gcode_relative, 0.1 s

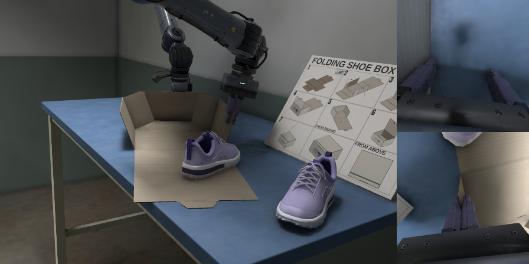R 188 -111 83, -21 -1 -98, -97 -9 21, 5. L 45 232 18, -1 7 -100, -9 99 7, 94. Base. Camera 30 -1165 328, 7 96 -26, 100 -5 5

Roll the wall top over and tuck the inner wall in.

T1 G91 G1 X0.0 Y0.0 Z0.0 A0.0 B0.0 C0.0 S0.1
T2 G91 G1 X0.2 Y-0.8 Z1.1 A0.0 B0.0 C0.0 S94.0
